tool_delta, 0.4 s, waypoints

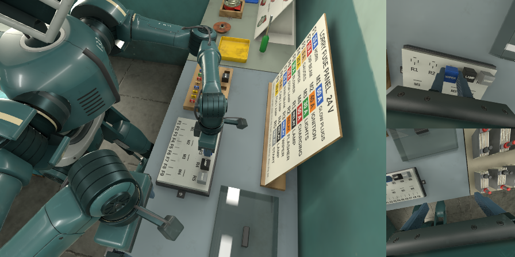R -110 475 109, 0 100 0, -21 0 -98, 110. L 39 657 379, -1 100 -1, -22 -1 -97, 27. Base. Camera 726, -1 82 57, 100 2 0

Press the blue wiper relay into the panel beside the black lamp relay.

R500500500 L500500511500500500473 B500500500
